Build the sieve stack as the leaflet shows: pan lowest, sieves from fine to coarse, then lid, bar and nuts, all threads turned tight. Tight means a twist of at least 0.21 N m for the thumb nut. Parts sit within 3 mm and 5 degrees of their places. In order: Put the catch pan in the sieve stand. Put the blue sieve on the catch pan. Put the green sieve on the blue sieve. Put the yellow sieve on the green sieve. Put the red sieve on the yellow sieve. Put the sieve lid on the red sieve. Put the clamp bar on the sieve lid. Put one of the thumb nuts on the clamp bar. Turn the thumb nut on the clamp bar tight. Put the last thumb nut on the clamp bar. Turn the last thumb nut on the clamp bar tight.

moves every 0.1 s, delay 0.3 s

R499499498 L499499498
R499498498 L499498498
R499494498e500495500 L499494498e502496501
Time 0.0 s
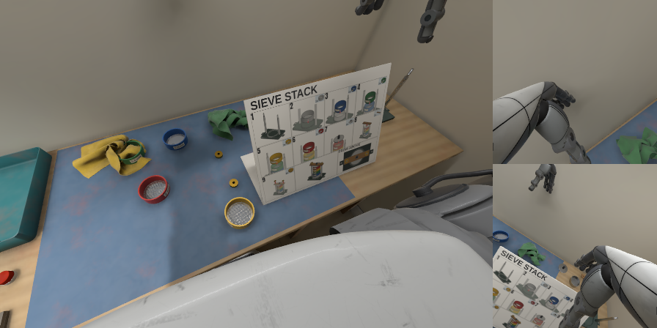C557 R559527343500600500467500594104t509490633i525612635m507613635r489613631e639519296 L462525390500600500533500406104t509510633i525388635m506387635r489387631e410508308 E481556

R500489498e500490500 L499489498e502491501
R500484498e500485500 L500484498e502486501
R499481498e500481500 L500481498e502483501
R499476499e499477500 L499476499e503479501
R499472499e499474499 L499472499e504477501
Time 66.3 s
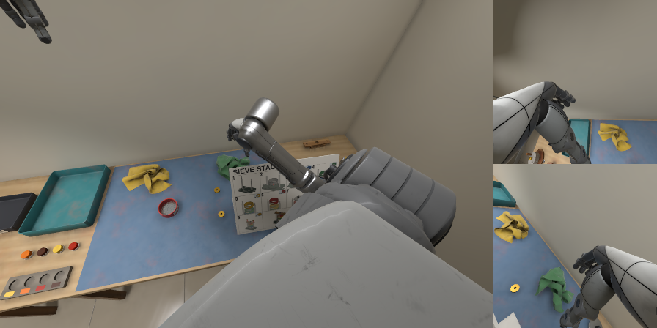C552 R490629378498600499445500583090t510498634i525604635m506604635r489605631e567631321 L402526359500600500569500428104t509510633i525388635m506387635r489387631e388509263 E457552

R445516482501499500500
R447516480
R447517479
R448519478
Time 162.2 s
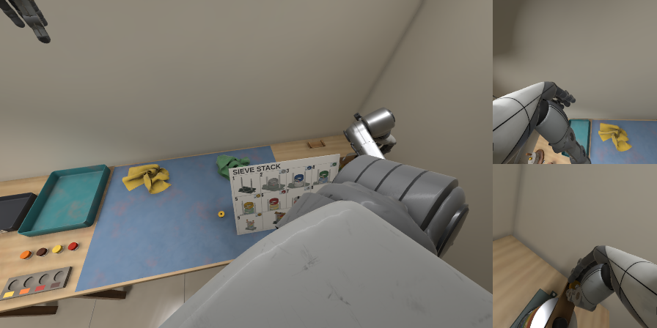C552 R636648387500600501598500522015t516537633i525563634m507573636r489564632e609616292 L402526359500600500569500427104t509510633i525388635m506387635r489387631e387509262 E457552

R502498491t503528488
Rt503527489i498490496
Rt503526489
Rt502521491i498493497m499487496
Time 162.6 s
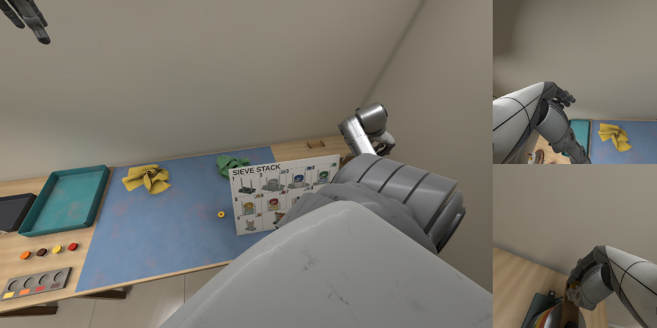C552 R636648387500600501600500494012t517539633i525559633m507574636r489563632e604617300 L402527359500600500569500427104t509510633i525388635m506387635r489387631e387509261 E457552

Rt501508498i499497499m500495499
Rt500499500i500500499m500499500r500501500
Ri500500499m500501500
Rt500500499i499500499r500502500
Ri499499499m500501500r500502500
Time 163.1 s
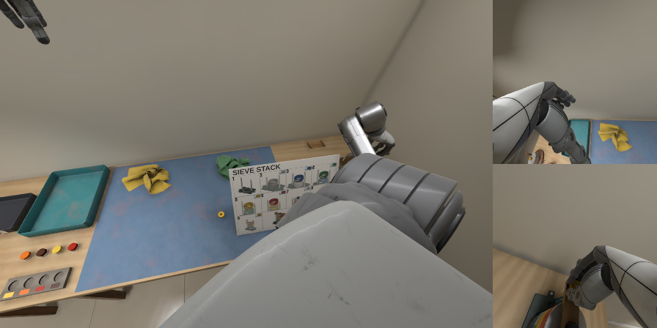C552 R636648387500600501600500493013t516537633i526560633m508574637r489562632e604617301 L402527359500600500569500428104t509510633i525388635m506387635r489387631e387509261 E457552

Rt500502499i498498499m500503500r500503500
Rt500497499i499504499m500506499r500507500
Rt499494500i499509501m499504499r500510500
Rt499493500i499510501m499501499r500509500
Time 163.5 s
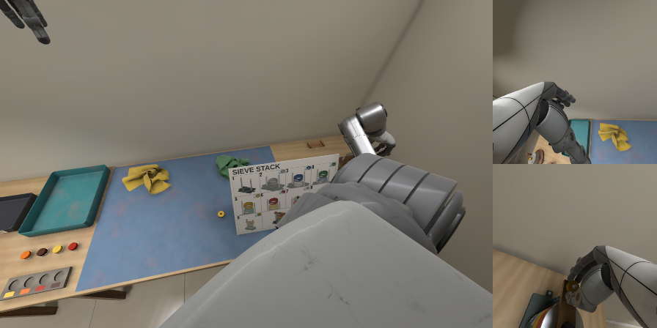C552 R637648387500600501600500493022t516532634i527566634m508576637r489565632e604618301 L402527359500600500569500428104t509510633i525388635m506387635r489387631e387509262 E457552

Rt499495501i498507502m499498500
Rt500498501i499502501m500497500
hold
R500499499500496500500
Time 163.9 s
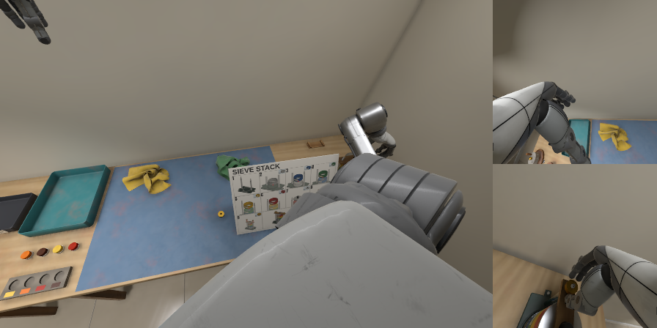C552 R637648387500600500600500492036t514525633i526576635m507579635r488576632e604618302 L401526359500600500569500428104t509510633i525388635m506387635r489387631e387509263 E457552

R500499498500489500500
R501499497500475501500
R501499497500462501500
R501498497500454500500e530480457
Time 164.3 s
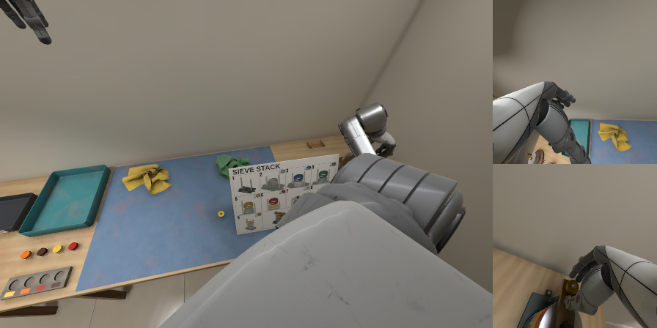C552 R637648386501600500600499499035t514525634i525576636m507577636r488576632e605617299 L402527359500600500569500427104t509510633i525388635m506387635r489387631e387509263 E457552

R500498498501452500500t500502500i500498500m500498500r500498500
R500498498501451501500t501505500i500494500m500495500r500494500
R500498499501452502500t501505500i500494500m500494500
R500498499501457501500t501505500i500494500m500494500r500494500e525464477
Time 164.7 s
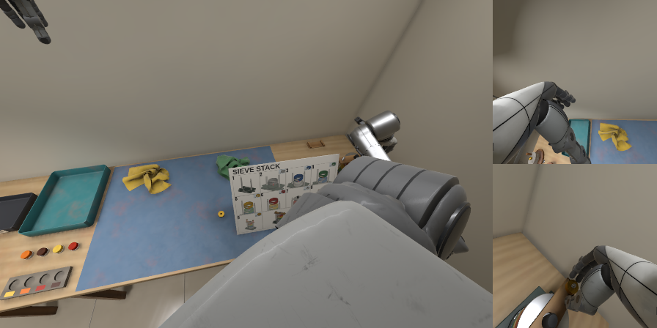C552 R637648387501600498584500555034t514525634i525576636m507576636r489576632e616610284 L402526359500600500569500428104t509510633i525388635m506387635r489387631e387509263 E457552

R500498499502464501500t501504500i500494500m500494500r500494500
R500498498502477501500t500499500i500498500m500499500r500494500
Rt501511497i499493497m500497498
Rt502523492i498487495m500494497
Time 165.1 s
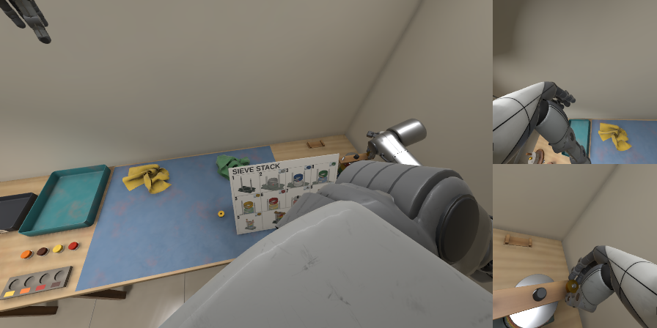C552 R637648387501600498542501591023t515530634i525570636m507570636r489569632e624600276 L401526360500600500569500428104t509510633i525388635m506387635r489387631e387509263 E457552

Rt503532488i497481493m499491496
R500498499500504501500t503530488
R500498499500509500500t503530488i497481493m500490496r500498500
R500498499500515500500t503530488
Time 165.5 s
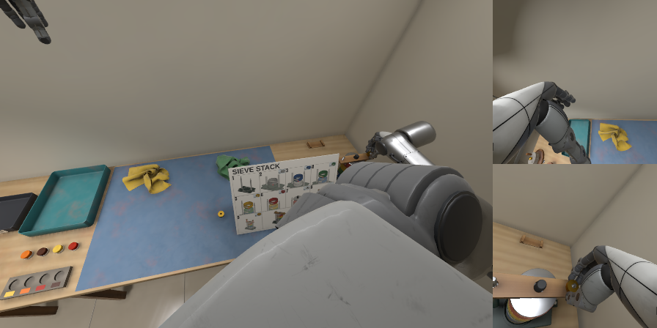C552 R637648386500600500529500596019t516533634i526568635m507569635r489564632e627594273 L401526360500600500569500428104t509510633i525388635m506387635r489387631e387509263 E457552

R500498499500520500500t503530488
R500498499500522500500t503530488m499489496
R501498498500522499500t502527489i497484494m499489496
R501498498500523499500t501520493i497488496m499491497
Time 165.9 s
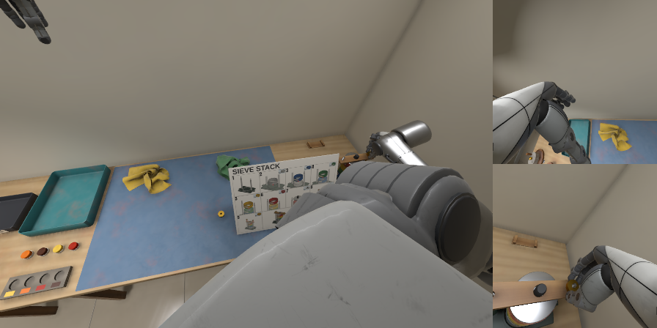C552 R637648387500600500543501590019t516533634i526568635m507569635r489562632e625597274 L401526360500600500569500428104t509510633i525388635m506387635r489387631e387509263 E457552

R501498498500523499500t502523491i497486495m500490496
R501499498500523500500t502527490i497484494
R501499498500523500500t503530488i497483493m500489495e489512520
R501499498499523500500t503530488
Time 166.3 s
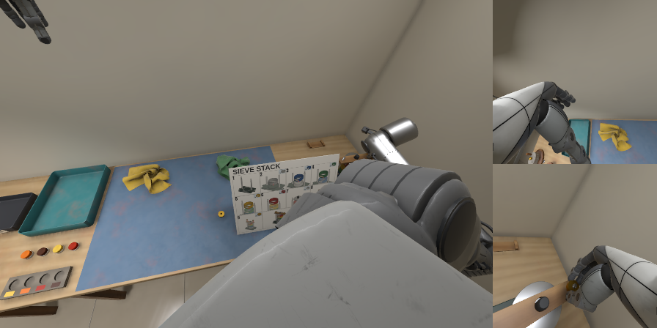C552 R637648387500600500572500569019t516533634i526567635m506569636r489562632e619607279 L402526359500600500569500427104t509510633i525388635m506387635r489387631e387509263 E457552

R502499497499522499500t502529488i497485494m499487495
R502499496499523499500t502528489i497486495
R502499495499523500500t502529489
R502499495499523500500t502528488m500485494
